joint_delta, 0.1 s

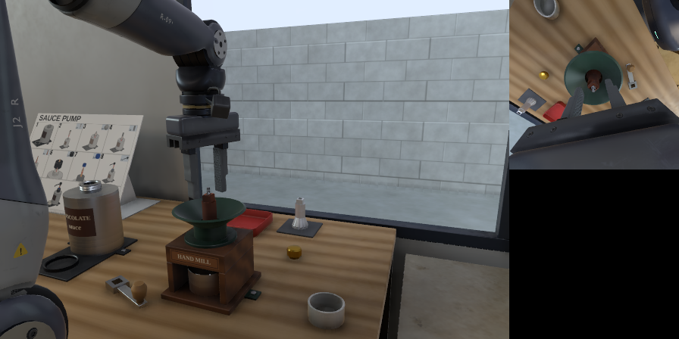R joints -6 12 91 0 77 -66, 426 40 984, 0 -1 -100, -95 30 0, 43. Torso joints 396. Camera -46 -337 1157, 83 50 -23, 51 -86 -2

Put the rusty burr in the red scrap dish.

R501515528500456499500
